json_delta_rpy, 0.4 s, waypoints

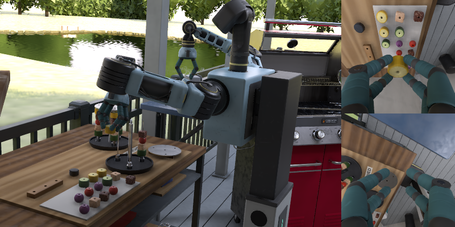R 443 -372 338, -1 0 -100, -88 -48 1, 27, tips 19 -22 131, 19 22 131, -19 22 131, -19 -22 131. L 407 243 227, -2 35 -94, -100 -8 0, 16, tips 19 16 130, 19 -17 131, -19 -17 131, -19 16 131. Base. Camera -467 1403 639, 47 -85 -24, -87 -50 6

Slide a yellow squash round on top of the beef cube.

{"right": {"position": {"x": -0.2, "y": -0.8, "z": -0.1}, "rotation": {"roll": 0.1, "pitch": 0.0, "yaw": 0.0}, "thumb": {"thumb_x": 0.0, "thumb_y": -0.2, "thumb_z": 0.1}, "index": {"index_x": 0.0, "index_y": 0.4, "index_z": 0.1}, "middle": {"middle_x": 0.0, "middle_y": 0.4, "middle_z": 0.1}, "ring": {"ring_x": 0.0, "ring_y": -0.4, "ring_z": 0.1}}, "left": {"position": {"x": 15.7, "y": -166.5, "z": 13.4}, "rotation": {"roll": -0.3, "pitch": 0.1, "yaw": 0.1}, "grip": 0.01, "thumb": {"thumb_x": -0.2, "thumb_y": -3.1, "thumb_z": -1.1}, "index": {"index_x": 0.0, "index_y": 7.3, "index_z": -2.3}, "middle": {"middle_x": 0.0, "middle_y": 7.4, "middle_z": -2.3}, "ring": {"ring_x": 0.0, "ring_y": -8.0, "ring_z": -2.9}}, "base": {"forward": -0.1, "left": 0.1, "turn_left": 0.0}}
